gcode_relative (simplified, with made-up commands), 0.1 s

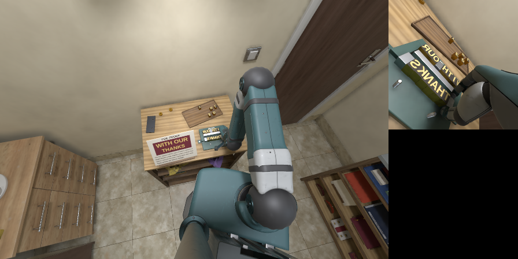R 448 111 30, 12 -10 -99, 91 42 7, 9, tips 16 29 124, 15 62 125, 6 44 63. Base. Head 14 63. Camera 1 188 950, 44 11 -89, 24 -97 0

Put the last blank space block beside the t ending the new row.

G91 G1 X-0.1 Y0.1 Z0.9 A0.0 B0.0 C0.0 S12.0
M100 (thumb) -0.2 -2.2 0.0
M100 (index) 0.0 2.3 0.0
